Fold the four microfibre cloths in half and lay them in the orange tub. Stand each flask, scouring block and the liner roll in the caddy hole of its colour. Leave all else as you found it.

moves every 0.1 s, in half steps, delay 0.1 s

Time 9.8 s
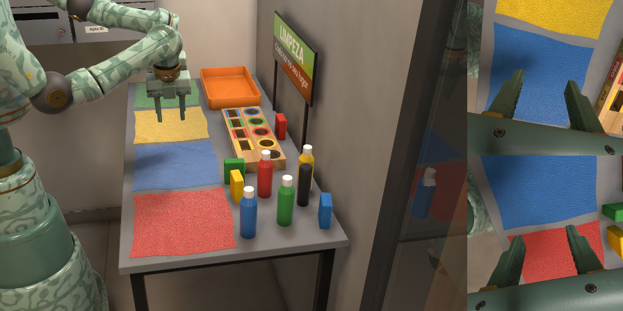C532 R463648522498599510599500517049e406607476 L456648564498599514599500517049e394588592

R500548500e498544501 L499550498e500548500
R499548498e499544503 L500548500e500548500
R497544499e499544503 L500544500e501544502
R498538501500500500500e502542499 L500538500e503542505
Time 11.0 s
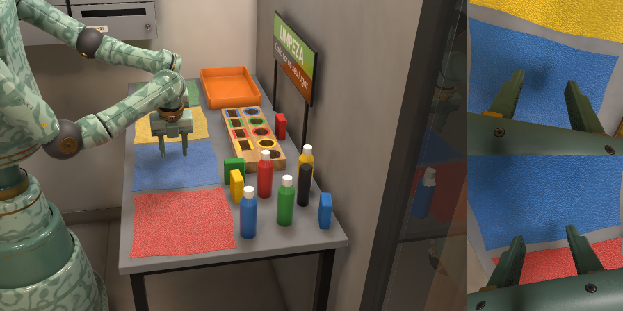C532 R463677522498599510599500517049e407636475 L456677564498599514599500517049e395618594

R500536500e504544498 L497538499e504544507
R498536501e505544497 L498536501e506542508
R500536500e506544495 L500534500e506542508
R499530498e510544493 L500530500e507540510
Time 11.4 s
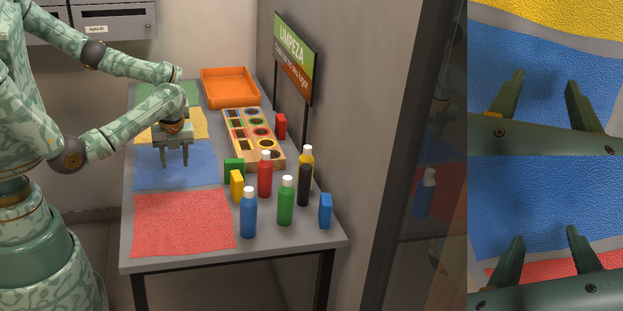C532 R463685522498599510599500517049e407646475 L456685564498599514599500517049e396628595

R499518498e510534493 L500518500e508530512
Re507516496 Le506512508
hold
hold
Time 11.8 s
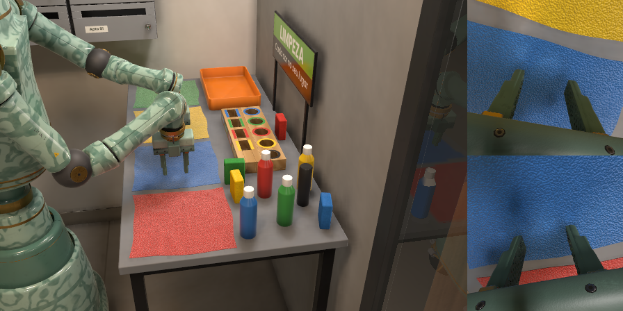C532 R463690522498599510599500517049e409653473 L456690564498599514599500517049e398634598

hold
hold
R500512500 L497510499
R499522498 L497520499
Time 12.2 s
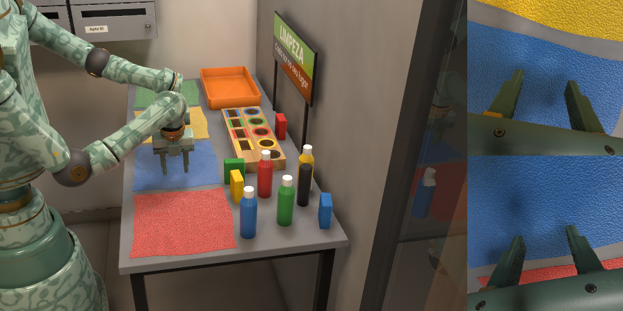C532 R463689522498599510599500517049e409653474 L456690564498599514599500517049e398634597

R498524496 L497522499
R498522496 L497520499
R498514496 L497512499
hold
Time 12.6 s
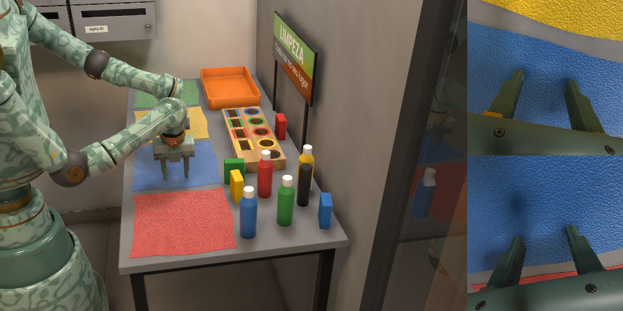C532 R463694522498599510599500517049e407654475 L455694564497599514599500517049e397635596

hold
hold
R498500501 L500502500
R498502501 L500504500
R500506500 L498504501
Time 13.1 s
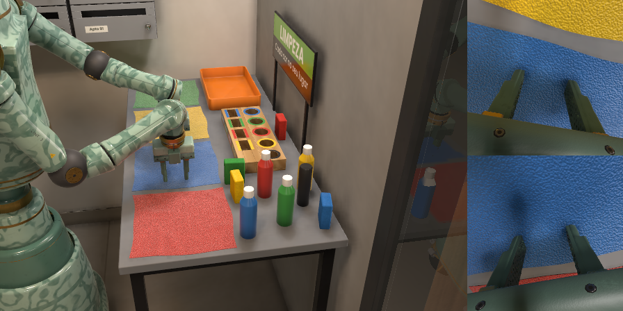C532 R463695521498599510599500517049e406654475 L455695564498599514599500517049e397635596

R500506500 L498504501
R498504501 L499506503
R498506501 L500506500
L501508502
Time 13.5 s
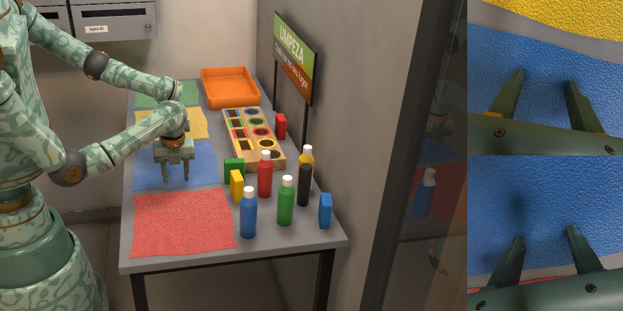C532 R463696522498599510599500517049e406654475 L455696564498599514599500517049e396635596

hold
L498506501
hold
hold
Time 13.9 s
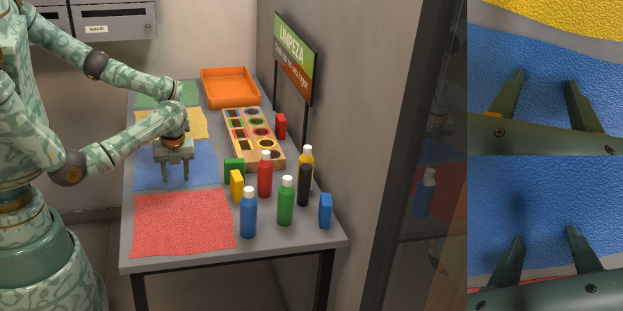C532 R463696522498599510599500517049e406654476 L455696564498599514599500517049e396635596

R498504501502500499492 L501506502500500500492
hold
hold
R503506501 L498504501
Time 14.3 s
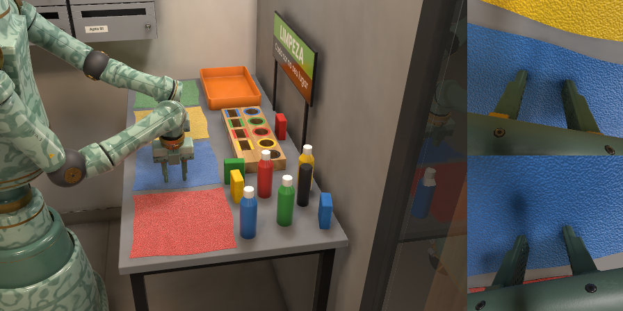C532 R462696522498599510599500517041e406654475 L455696564498599513599500517042e396635596

R503506501500500500493 L498504501500500500492
L500506500
R500504500502500499491 L501506502500500500492
hold
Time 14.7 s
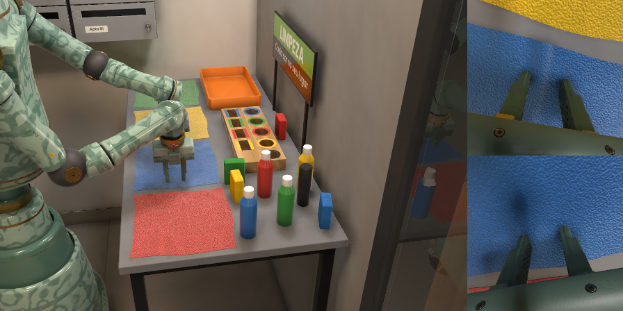C532 R462696522498599510599500517027e406654476 L455696564498599513599500516027e396636596

R502504499500500500493 L501506502501500502492
hold
R502506499500500500492 L498504501500500500493
L498506501
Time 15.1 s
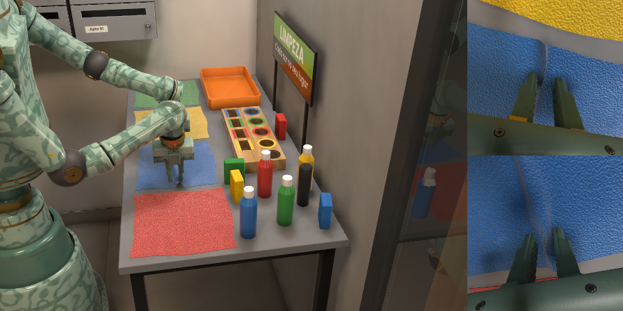C532 R462696522498599510599500517013e406654476 L455696564497599513599500516013e397635596

R500506500500500500495 L498506501502500499494
R500504500
R500504500500500500495
R500506500
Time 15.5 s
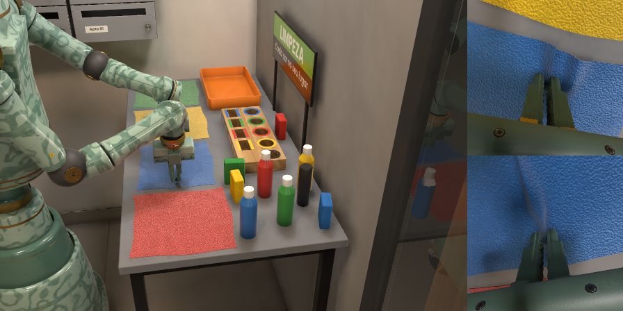C532 R462696522498599510599500517002e406654476 L455696564498599514599500516006e396636596

hold
hold
hold
hold
hold
L501504502
R500504500
L501506502
hold
R500506500
hold
hold
hold
L501504502
hold
L501506502
hold
hold
hold
hold
hold
R500504500
hold
R500506500 L501504502
hold
L501506502
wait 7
L501504502
R500504500
L501506502
R500506500
hold
hold
hold
hold
hold
L501504502
hold
L501506502
R500504500
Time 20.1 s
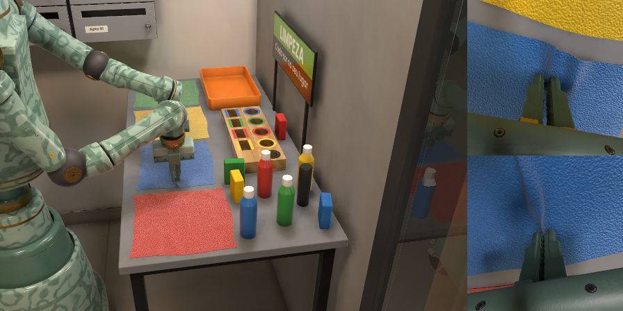C532 R462696522498599510599500517002e406654476 L455696564498599514599500516006e396636596

hold
R500506500
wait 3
L501504502
hold
hold
R500498500 L501498502
R500488500 L501488502
R499476498 L501474502500498500495
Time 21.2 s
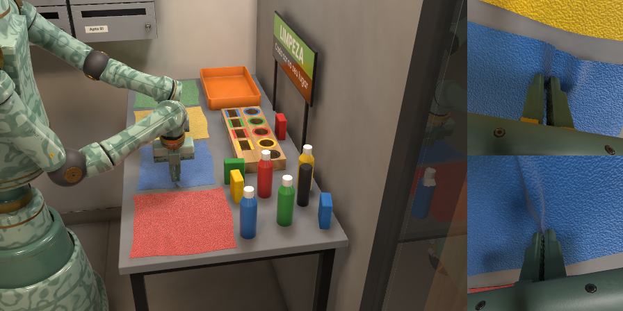C532 R462696522498599510599500517002e406654476 L455695564498599514599500516005e396636596

R499464498 L498464501
R500456500 L500458500
R499452498500502500500 L500452500
R499450498 L500450500
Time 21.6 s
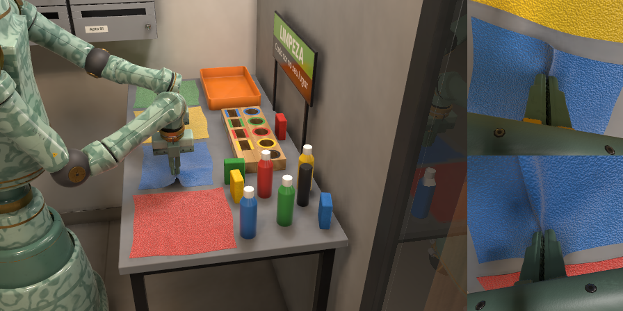C532 R463688522498599510599500517002e409653474 L455688564498599514599500517002e397634598

R499450498 L500450500
R500450500502500499500e538482477 L500450500
R500450500501500497500 L500450500502500499500
R502450499501500493500 L502450499504500494500
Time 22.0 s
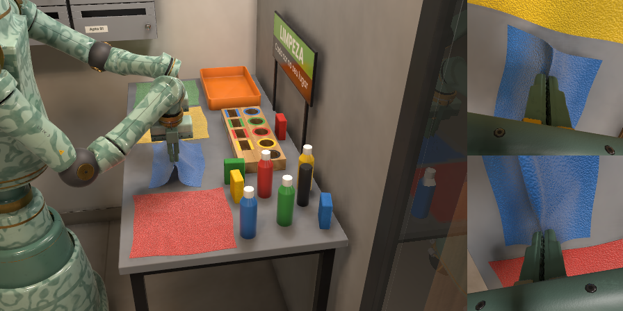C532 R463677522499599511599499516002e416650469 L455677564498599514599500517002e400629601

R504450500503500487500 L505450502503498487500
R505450502505500487500 L506450504504498485500
R507450501504500485500 L505450502506500486500
R507450501504500485500 L507450501506500486500
